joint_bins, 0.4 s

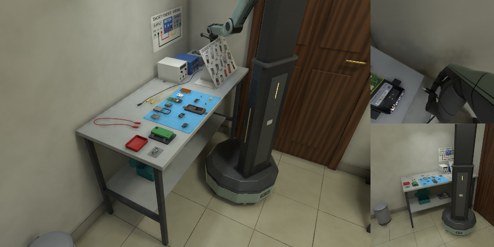R joints 10 28 51 -16 -72 62, 647 -127 851, -16 30 -94, 34 -88 -34, 0, tips 23 45 128, 25 69 131, 8 54 76, -13 52 68. Torso joints 837. Base. Camera -1042 1133 1668, 70 -41 -59, -51 -86 -1

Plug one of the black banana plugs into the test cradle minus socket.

128 129 125 130 131 128 0 128 128 128 128 128 128 128 128 128 128 128 128 128 128 128 128
